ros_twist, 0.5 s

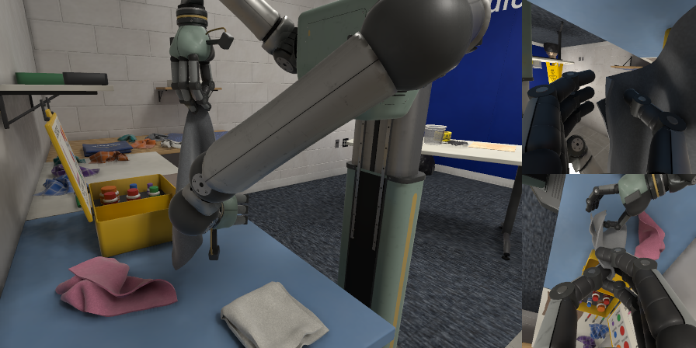R 469 -37 381, 0 0 -100, 86 51 0, 0, tips 0 -7 144, 23 -6 143, 0 8 150, -23 -7 143. L 422 -12 144, -54 -75 -37, 81 -58 -1, 36, tips 0 28 145, 23 -26 146, 0 -26 147, -23 -27 146. Base. Camera 676 580 412, -49 -83 -28, -86 51 1

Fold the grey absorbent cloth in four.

right_twist: {linear: {x: 0.000, y: 0.000, z: 0.000}, angular: {x: 0.00, y: 0.00, z: 0.00}}
right_gripper: {position: 0.000}
right_thumb: {thumb_x: 0.000, thumb_y: 0.000, thumb_z: 0.000}
right_index: {index_x: 0.000, index_y: 0.000, index_z: 0.000}
right_middle: {middle_x: 0.000, middle_y: 0.000, middle_z: 0.000}
right_ring: {ring_x: 0.000, ring_y: 0.000, ring_z: 0.000}
left_twist: {linear: {x: 0.010, y: 0.013, z: 0.003}, angular: {x: 0.00, y: 0.00, z: 0.00}}
left_gripper: {position: 0.024}
left_thumb: {thumb_x: 0.000, thumb_y: -0.013, thumb_z: -0.001}
left_index: {index_x: 0.000, index_y: 0.014, index_z: 0.001}
left_middle: {middle_x: 0.000, middle_y: 0.014, middle_z: -0.001}
left_ring: {ring_x: 0.000, ring_y: 0.009, ring_z: 0.000}
cmd_vel: {linear: {x: 0.000, y: 0.000}, angular: {z: 0.000}}
